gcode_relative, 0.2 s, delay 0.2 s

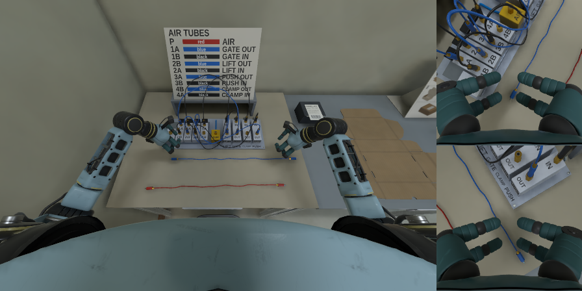R 452 -274 103, 23 39 -89, 86 -51 0, 21, tips 19 -19 109, 19 18 109, -19 19 109, -19 -19 109. L 461 184 125, 24 -43 -87, -88 -48 -1, 21, tips 19 19 109, 19 -19 109, -19 -19 109, -19 18 109. Base. Head 0 60. Camera 119 0 681, 50 0 -87, 0 -100 0

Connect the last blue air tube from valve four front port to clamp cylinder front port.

T1 G91 G1 X-5.0 Y-16.0 Z-7.9 A-5.2 B2.0 C6.2 S21.7
T2 G91 G1 X-7.9 Y2.2 Z-11.4 A5.7 B2.6 C-5.3 S21.1
